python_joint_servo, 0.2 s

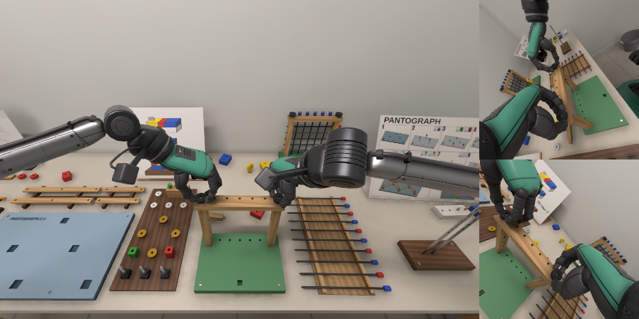R joints 81 56 -81 133 51 -74 62, 420 -91 992, 0 0 -100, 95 30 0, 17, tips 14 31 124, 24 63 125, 6 62 124, -10 40 58, -21 40 52. L joints 76 57 -73 115 97 -62 -26, 422 90 994, 0 1 -100, -19 98 1, 17, tips 15 -30 124, 24 -62 125, 6 -63 124, -10 -41 57, -22 -41 51. Torso joints 290. Base. Head 0 35. Camera 122 0 1355, 77 0 -64, 0 -100 0
right.servo_j([1.413, 0.979, -1.413, 2.316, 0.886, -1.300, 1.083])
right.gripper.move(0.017)
right.move_thumb(0.014, 0.031, 0.124)
right.move_index(0.024, 0.063, 0.125)
right.move_middle(0.006, 0.062, 0.124)
right.move_ring(-0.010, 0.040, 0.058)
right.move_little(-0.021, 0.040, 0.052)
left.servo_j([1.333, 0.989, -1.275, 2.006, 1.685, -1.079, -0.447])
left.gripper.move(0.017)
left.move_thumb(0.015, -0.030, 0.124)
left.move_index(0.024, -0.062, 0.125)
left.move_middle(0.006, -0.063, 0.124)
left.move_ring(-0.010, -0.041, 0.057)
left.move_little(-0.022, -0.041, 0.051)
torso.move(0.290)
base.move(0.000, 0.000, 0.000)
head.move(0.000, 0.618)

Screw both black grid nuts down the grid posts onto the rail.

right.servo_j([1.412, 0.852, -1.415, 2.303, 0.796, -1.580, 1.429])
right.gripper.move(0.002)
right.move_thumb(0.018, 0.047, 0.119)
right.move_index(0.023, 0.053, 0.122)
right.move_middle(0.006, 0.055, 0.122)
right.move_ring(-0.010, 0.041, 0.057)
left.servo_j([1.338, 0.901, -1.259, 1.857, 1.878, -1.235, -0.857])
left.gripper.move(0.002)
left.move_thumb(0.016, -0.044, 0.120)
left.move_index(0.023, -0.054, 0.123)
left.move_middle(0.006, -0.059, 0.122)
left.move_little(-0.021, -0.041, 0.051)
